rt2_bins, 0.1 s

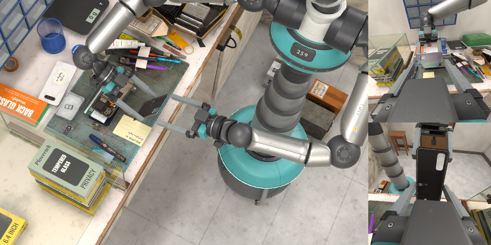R 338 -343 180, -1 85 -53, 100 0 -1, 72. L 338 -270 226, 0 -96 -28, -100 0 0, 80. Camera 994 47 1728, -39 -16 -91, -46 89 4

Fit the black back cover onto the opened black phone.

0 128 128 128 128 128 128 33 128 122 126 129 128 129 0
